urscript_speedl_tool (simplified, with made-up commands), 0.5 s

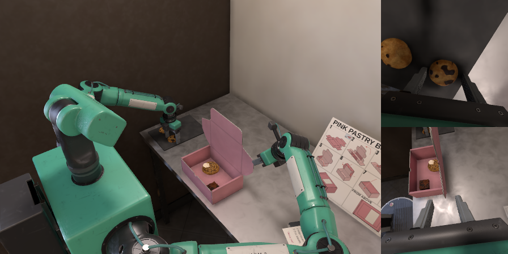R 208 843 883, -35 77 54, 84 0 55, 45. L -164 1064 1304, 0 100 0, 72 0 -69, 71. Base. Camera 1083, -4 61 79, 100 7 0

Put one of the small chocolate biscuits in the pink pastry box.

right: speedl(in_tool([-0.001, 0.000, 0.000, 0.00, 0.00, 0.00]), a=5)
right: rq_move(151)
left: speedl(in_tool([-0.002, 0.001, 0.000, 0.00, -0.01, -0.01]), a=5)
left: rq_move(103)
set_base([0.000, 0.000, 0.000])
